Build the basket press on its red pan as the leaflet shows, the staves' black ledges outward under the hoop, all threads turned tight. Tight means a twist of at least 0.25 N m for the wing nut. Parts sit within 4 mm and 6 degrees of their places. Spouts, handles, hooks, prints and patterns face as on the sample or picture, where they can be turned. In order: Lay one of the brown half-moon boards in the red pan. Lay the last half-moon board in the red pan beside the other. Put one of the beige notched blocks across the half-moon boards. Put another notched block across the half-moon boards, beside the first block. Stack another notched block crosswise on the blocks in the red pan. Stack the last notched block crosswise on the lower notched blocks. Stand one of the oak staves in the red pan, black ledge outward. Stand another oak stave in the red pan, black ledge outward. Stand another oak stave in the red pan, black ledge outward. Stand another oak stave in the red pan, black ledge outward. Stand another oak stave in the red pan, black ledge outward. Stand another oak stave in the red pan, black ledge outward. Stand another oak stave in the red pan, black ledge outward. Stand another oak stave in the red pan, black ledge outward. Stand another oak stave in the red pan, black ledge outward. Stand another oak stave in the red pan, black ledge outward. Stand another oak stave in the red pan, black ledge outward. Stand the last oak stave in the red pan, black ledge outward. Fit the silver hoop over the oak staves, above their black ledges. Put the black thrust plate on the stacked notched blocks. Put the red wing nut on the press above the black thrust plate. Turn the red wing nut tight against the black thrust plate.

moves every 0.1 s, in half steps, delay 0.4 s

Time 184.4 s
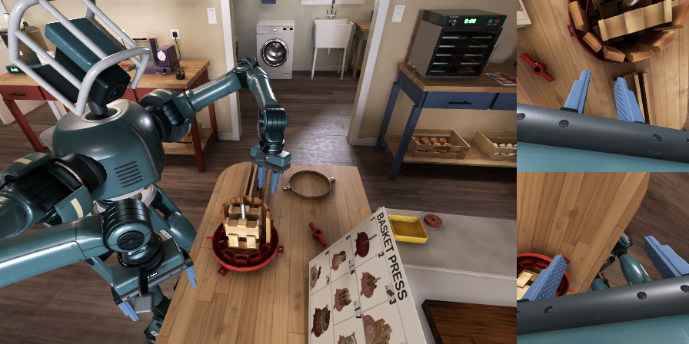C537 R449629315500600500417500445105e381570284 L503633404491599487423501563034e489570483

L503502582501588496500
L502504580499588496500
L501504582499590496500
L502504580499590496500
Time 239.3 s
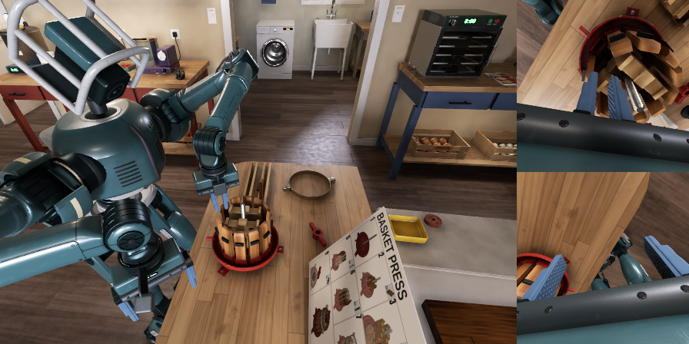C537 R449629315500600500417500445105e381570284 L470634384502600500594498535018e485557455

L563514599503536501500e488540599
L555520585502528499500e485538579
L545526569500516500500e485532560
L529526543500508500500
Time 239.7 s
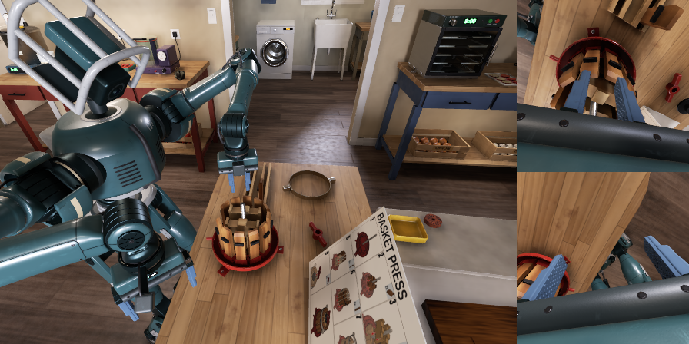C537 R449629315500600500417500445105e381570284 L483634404501600499599500510034e486562478

L516522522
L504514507502500499500
L501506502
hold
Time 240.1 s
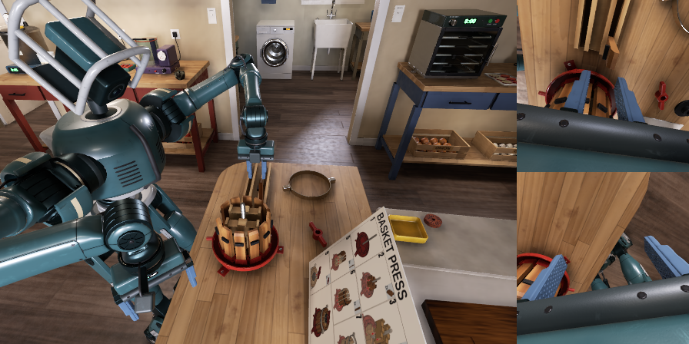C537 R449629315500600500417500445105e381570284 L496638423500600499599500490034e483570497

hold
hold
hold
hold
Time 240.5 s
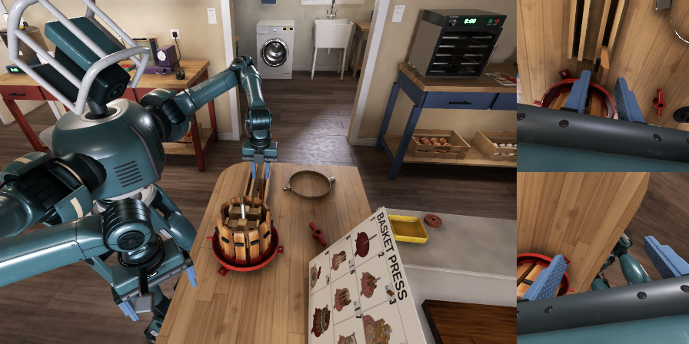C537 R449629315500600500417500445105e381570284 L498641426500600500599500488034e483572499

L499508498
L499518498
L500530500
L500540500
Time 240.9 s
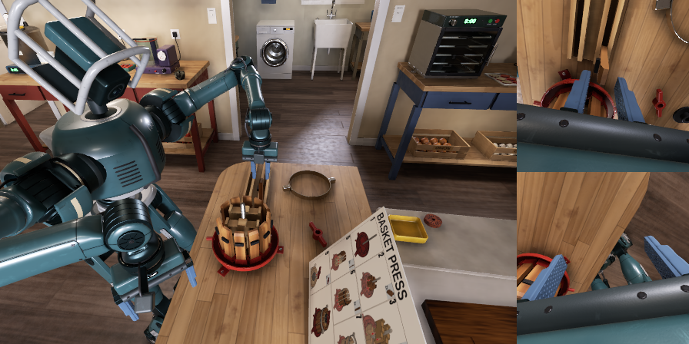C537 R449629315500600500417500445105e381570284 L498641426500600500599500489034e483572499

L500536500
L500522500
L500510500
hold
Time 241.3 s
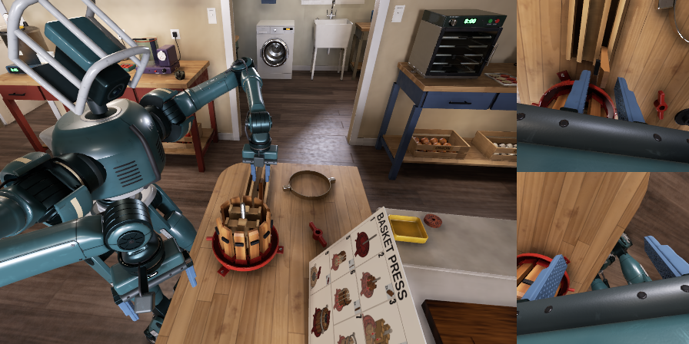C537 R449629315500600500417500445105e381570284 L498645426500600500599500489034e484574498

hold
L500500500500500500466
hold
hold
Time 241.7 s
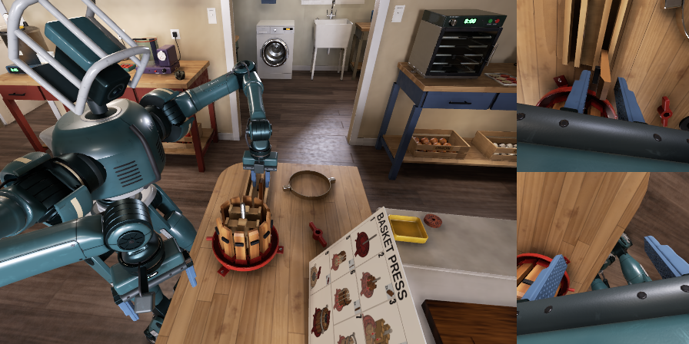C537 R449629315500600500417500445105e381570284 L498650426500600500599500488034e485576498

hold
hold
hold
hold
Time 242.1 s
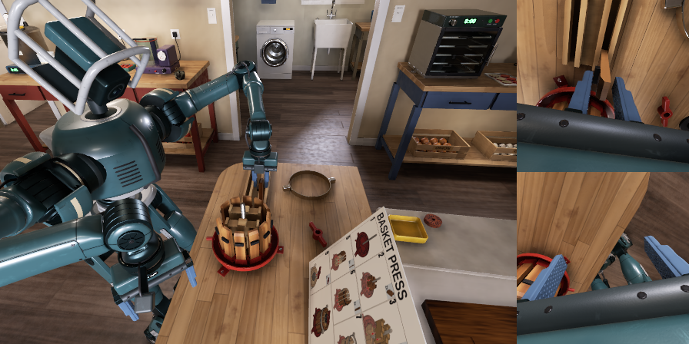C537 R449629315500600500417500445105e381570284 L498650426500600500599500489023e485576498

hold
L500490500
L500478500
L500466500
L497460499
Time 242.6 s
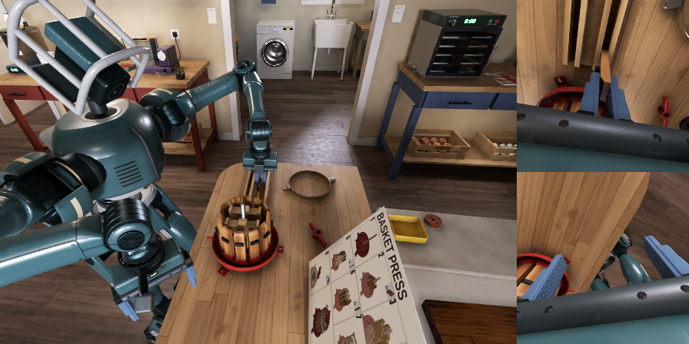C537 R449629315500600500417500445105e381570284 L498650426500600500599500488011e485576498

L490464495
L479470488e496478493
L461474478
L443474469
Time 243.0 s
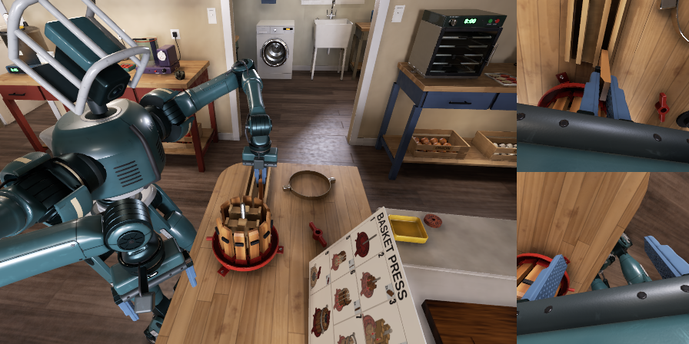C537 R449629315500600500417500445105e381570284 L498645426500600500599500489011e484575498

L422476459500498500500
L407478451
L399480446e506456432
L400484441e504454420
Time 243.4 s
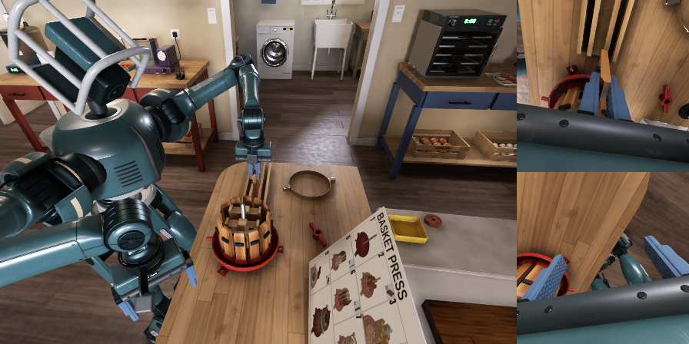C537 R449629315500600500417500445105e381570284 L491638423500600500599500489011e483570497

L410490434498500501500e502462408
L429496429e500472403
L459502425e500484407
L487508426
